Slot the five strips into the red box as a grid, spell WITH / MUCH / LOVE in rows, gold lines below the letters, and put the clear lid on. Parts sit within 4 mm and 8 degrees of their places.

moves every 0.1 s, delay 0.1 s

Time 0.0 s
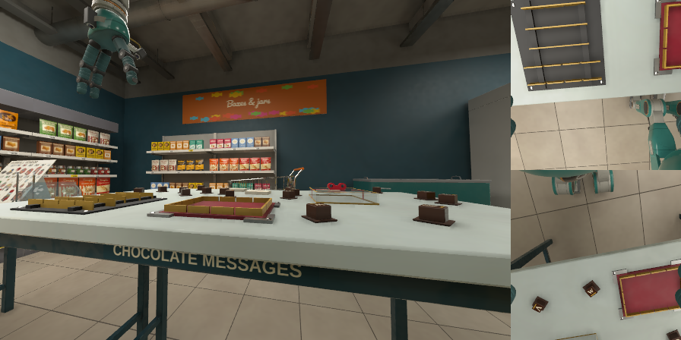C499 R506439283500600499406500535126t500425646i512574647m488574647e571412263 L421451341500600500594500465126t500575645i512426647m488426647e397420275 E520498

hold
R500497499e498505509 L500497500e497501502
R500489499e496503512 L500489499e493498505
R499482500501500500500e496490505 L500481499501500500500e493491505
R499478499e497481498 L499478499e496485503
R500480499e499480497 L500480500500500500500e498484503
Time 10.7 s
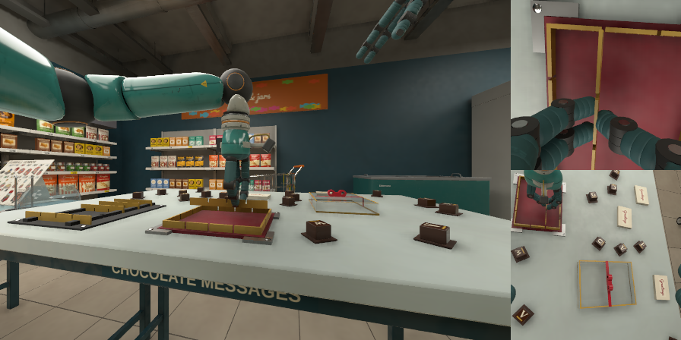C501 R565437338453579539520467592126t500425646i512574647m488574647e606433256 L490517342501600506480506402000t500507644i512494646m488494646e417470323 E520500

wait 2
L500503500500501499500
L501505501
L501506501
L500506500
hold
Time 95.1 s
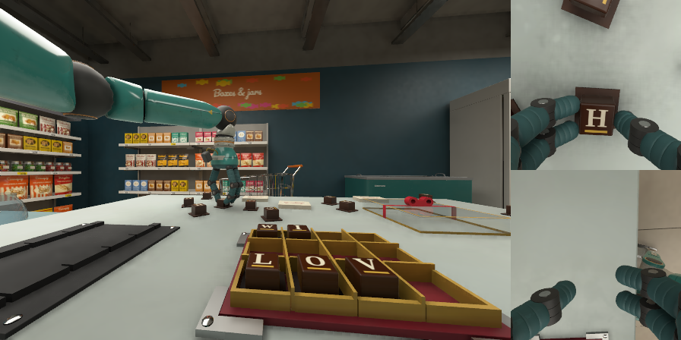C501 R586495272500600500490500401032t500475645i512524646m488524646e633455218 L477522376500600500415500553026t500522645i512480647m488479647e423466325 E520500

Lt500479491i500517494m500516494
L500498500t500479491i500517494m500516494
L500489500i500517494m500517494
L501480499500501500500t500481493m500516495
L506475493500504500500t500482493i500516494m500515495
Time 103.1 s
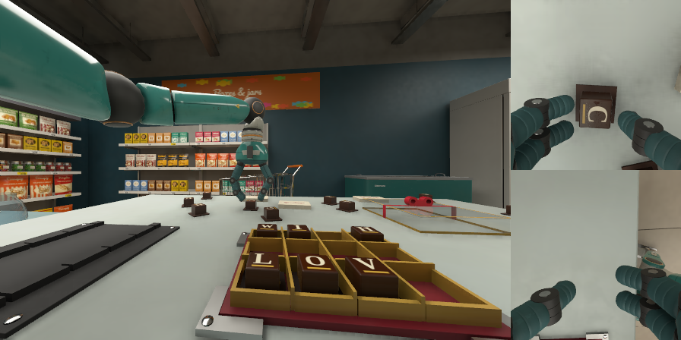C501 R586495272500600500490500401032t500475645i512524646m488524646e633455217 L497520369500600500599500488033t500526645i512475646m488476646e436469327 E520500

Lt500497500i500504500m500504500
Lt500496500i500504500m500504500
L500500500t500496499i500504499m500504499
Lt500487496i500511497m500510497
Lt500478491i500517494m500517494
L500499500t500479491i500516494m500516494
L500491500t500480492i500516494m500516494
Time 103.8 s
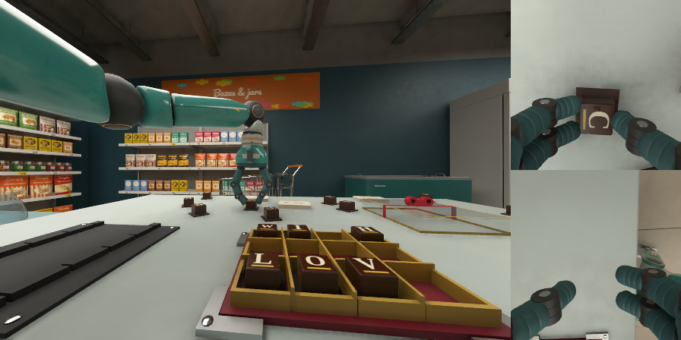C501 R586495272500600500490500401032t500475645i512524646m488524646e633455217 L497521368500600500599500488023t500521645i512481646m488481646e436470328 E520500

L500482499t500482493i500515495m500515495
L502477494500498500500t500484494i500514495m500514495
L505477488500495500500
L509482477500489501500t500485495i500513496m500513496e500489499
L513488466500481501500m500512496e497490498
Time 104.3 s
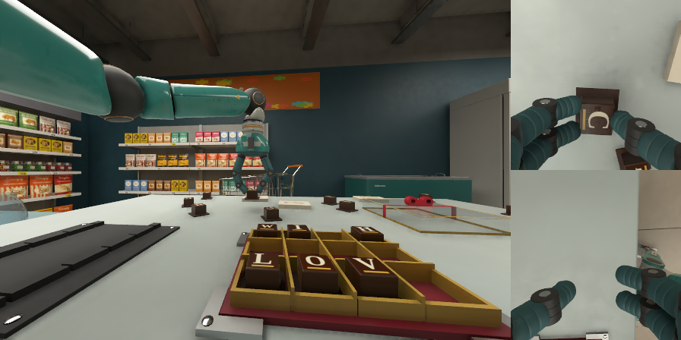C501 R586495272500600500490500401032t500475645i512524646m488524646e633455217 L498513366500600500600500492022t500520645i512481646m488481646e436466327 E520500

L517495456500471500500t500486495i500512496
L520498448501463500500
L521501444500459500500t500486495i500511496m500511497e507486499
L522500443500458500500t500487496m500510497e511482499
L522500443499458500500i500510497e516489500
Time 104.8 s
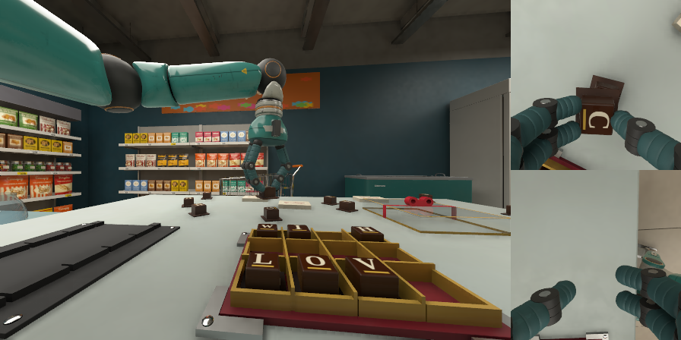C501 R586495272500600500490500401032t500475645i512524646m488524646e633455217 L508509341499600500589501546022t500521645i512481646m488481646e436461327 E520500

L522501443499458500500e521493501
Re500499499 L522500443499458499500t500488496e524490499
L522500444499460499500t500489496i500509497m500509497
L519501452499468500500
L515501461500478500500t500490496i500508497m500508497
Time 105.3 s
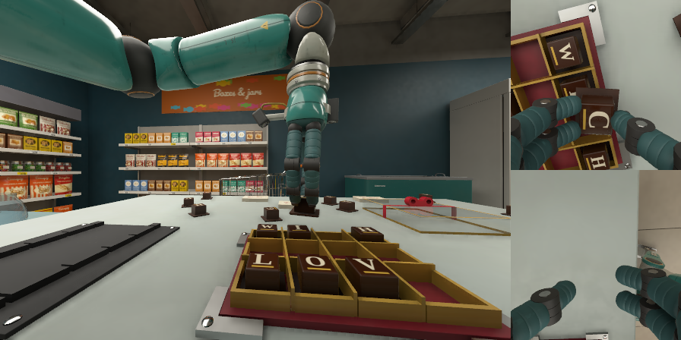C501 R586495272500600500490500401032t500475645i512524646m488524646e633454217 L520510309499600498531502595023t500521645i512481647m488481646e448455326 E520500

L510503473500488500500
L506505484m500508498
L503505493499499499500t500489496i500509497m500509497
L501505498t500487495i500511497m500510497
L500504500t500486495m500511497
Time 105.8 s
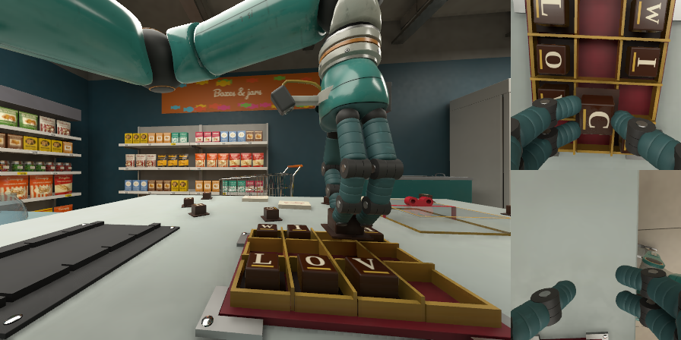C501 R586495272500600500490500401032t500475645i512524646m488524646e633454217 L525511296499600497510503599023t500521645i512481646m488481646e456454325 E520500

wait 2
Lt500487495
hold
Lt500488496i500510497m500509497
Li500509497
Lt500489496
L500501500
L500502500
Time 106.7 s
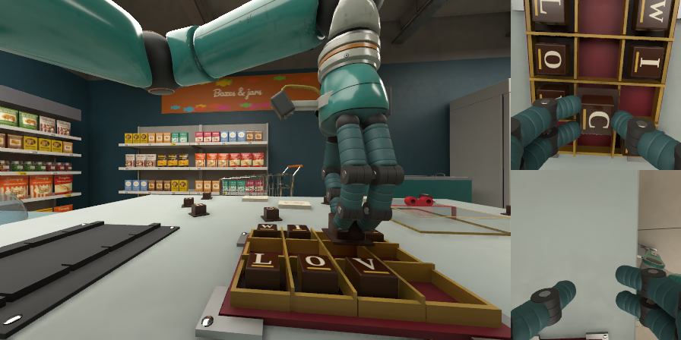C501 R586495272500600500490500401032t500475645i512524646m488524646e633454217 L525512296499600497510503599023t500521645i512481647m488481647e456455325 E520500

L500504499501500501500
L501504499502500501500
L501504499
L500505500501500500500
L499506500
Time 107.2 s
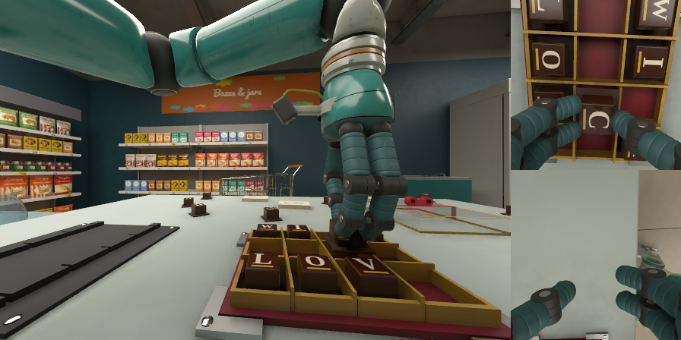C501 R586495272500600500490500401032t500475645i512524646m488524646e633454217 L525514296498600499510501600023t500521645i512481647m488481647e457455325 E520500

L500507500
L500507500
L500506500
L500505500
hold
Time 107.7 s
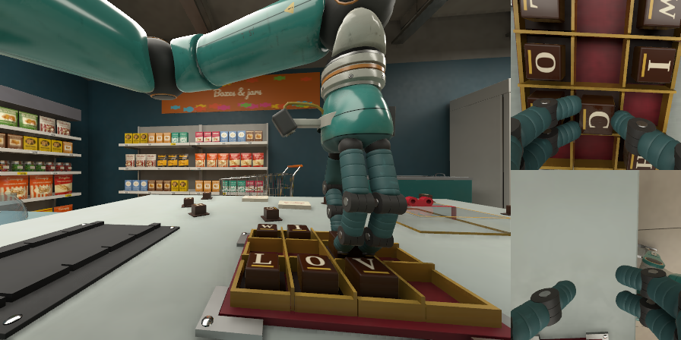C501 R586495272500600500490500401032t500475645i512524646m488524646e633454217 L525518296498600499510501600023t500521645i512481647m488481647e458457325 E520500

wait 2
L500501500t500494499i500505499m500505499
Lt500501500i500501500m500501500
Lt500501500i500498500m500498500
Lt500502500i500497500m500497500
Lt500502500i500497500m500496500
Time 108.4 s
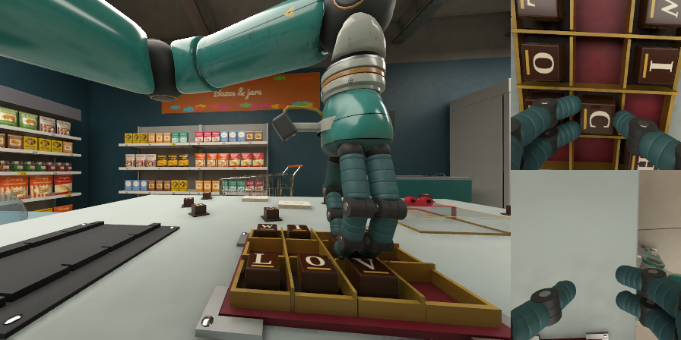C501 R586495272500600500490500401032t500475645i512524646m488524646e633454217 L525519296499600499510501600026t500523646i512480647m488480647e458457325 E520500

L500499500m500497500
L500491500t500501499i500497500m500497500
L498484502t500501500i500497500m500496500
L490483511t500502500i500496500m500496500
L480486522500498500500m500497500
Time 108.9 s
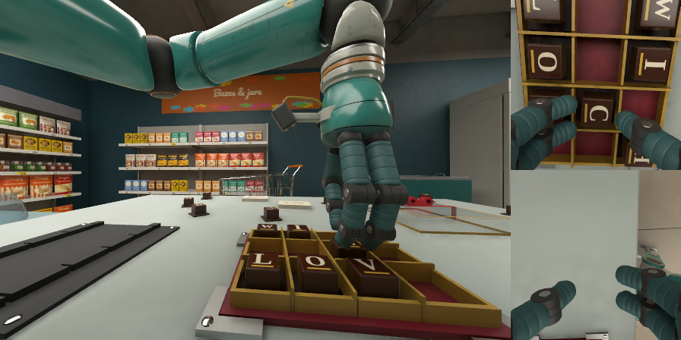C501 R586495272500600500490500401032t500475645i512524646m488524646e633454217 L525515296499600499510501600031t500525645i512477647m488477647e457456325 E520500

L469491534500496500500
L460496543500494500500t500501500
L456499548500493500500e445500496
L454499550500492500500
L454500551500491501500
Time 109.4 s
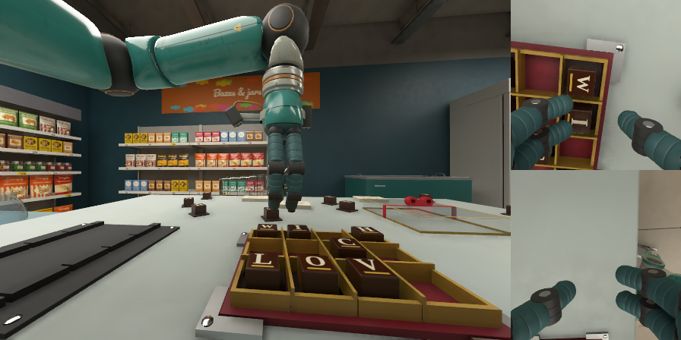C501 R586495272500600500490500401032t500475645i512524646m488524646e633454217 L507511315499600499501501600036t500527645i512474647m488474647e434455325 E520500

L454500551500491500500
L454500551500491500500
L453500551501491500500
L454500550501491500500
L454500550500491500500
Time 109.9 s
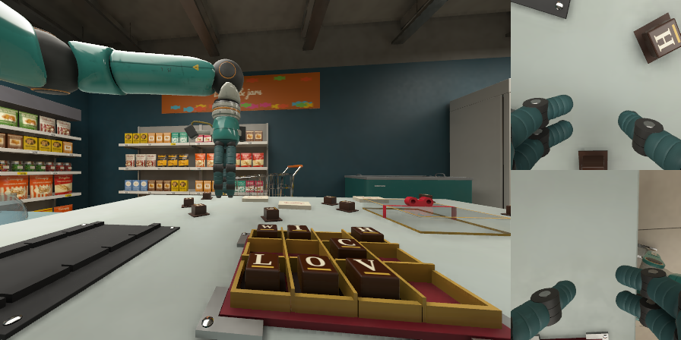C501 R586495272500600500490500401032t500475645i512524646m488524646e633454217 L481511344500600499484501599036t500527645i512474647m488474647e412457319 E520500

L454500551500491500500e489500494
L455500550501491500500e495498497
L459500546502493501500e499502500
L465501539501495501500e503503502
L476505528e505503503
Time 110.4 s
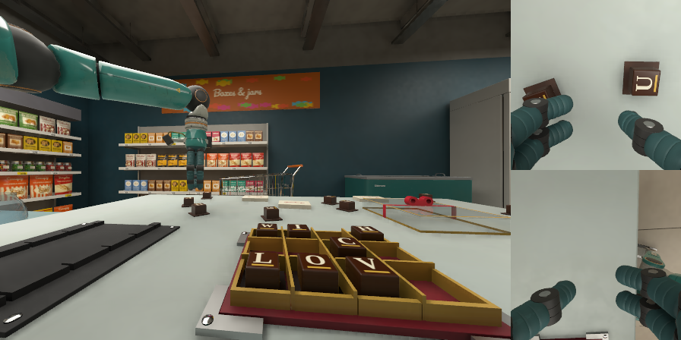C501 R586495272500600500490500401032t500475645i512524646m488524646e633454217 L456511371500600499469501595036t500527645i512474647m488474647e406458316 E520500

L486508518e504505503
L494507508
L499505502501500500500
L501504500
hold
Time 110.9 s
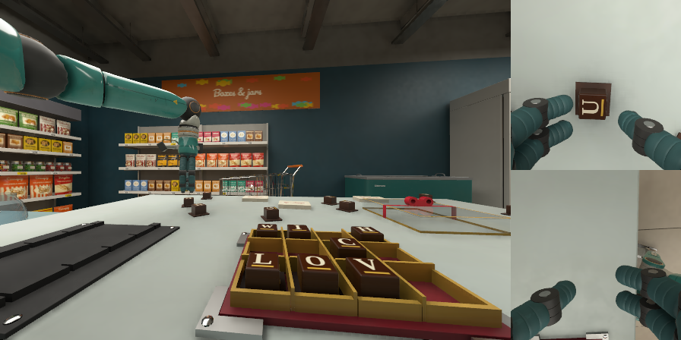C501 R586495272500600500490500401032t500475645i512524646m488524646e633454217 L449514379500600500467500594036t500527645i512474647m488474647e408460318 E520500

L500501500
hold
hold
hold
L502506499500499500500
L504513498i500501500
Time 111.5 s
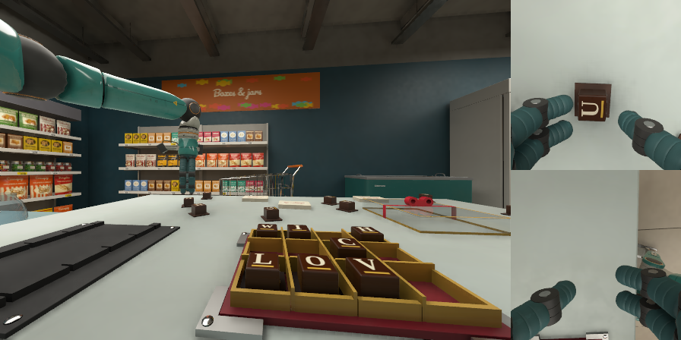C501 R586495272500600500490500401032t500475645i512524646m488524646e633454217 L449515380500600500467500594036t500527645i512474647m488474647e408460318 E520500

L503516499t500496499i500504499m500504499
L501514500t500497500i500504500m500504500
L500508500t500496500i500505500m500505500
L500503500t500496500i500505500m500504500
Lt500496500m500504500
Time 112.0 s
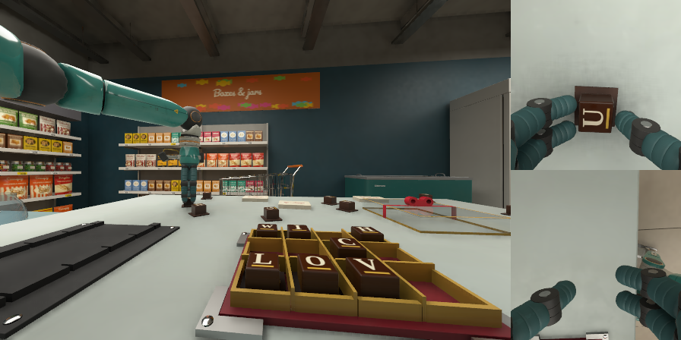C501 R586495272500600500490500401032t500475645i512524646m488524646e633454217 L450521379500600500466500594030t500524645i512477647m488477646e407463318 E520500

Lt500493498i500506498m500505498
Lt500485494i500512496m500512496
Lt500478490i500518493m500517493
L500499500t500480492i500516494m500515495
L500490500i500516494m500516495
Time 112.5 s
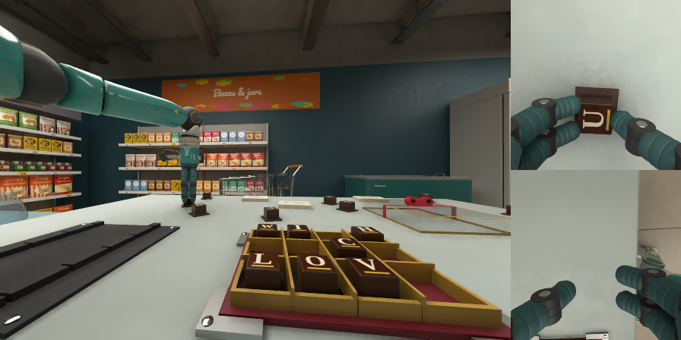C501 R586495272500600500490500401032t500475645i512524646m488524646e633454217 L450521379500600500466500594023t500520644i512481646m488480646e407463318 E520500

L501480498
L505476493500503500500
L511476486500509500500t500482493m500515495
L519483476500521500500i500515495
L524490469500533501500t500483493m500514495
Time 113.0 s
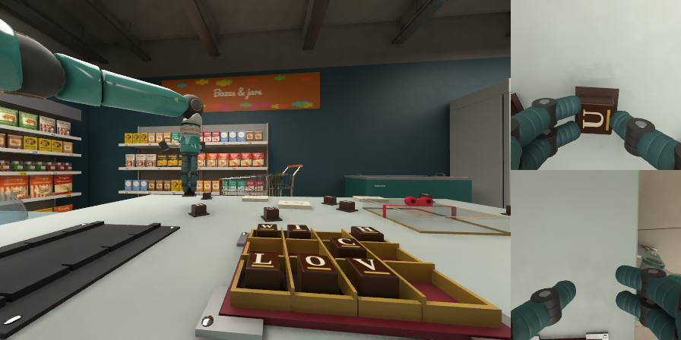C501 R586495272500600500490500401032t500475645i512524646m488524646e633454217 L452512376500600500472500596022t500520644i512481646m488481646e407459317 E520500

L525496468499540501500i500514495
L525499469499543500500
L524501469499544500500e500496499
L523500470499544501500
L523499470499543501500
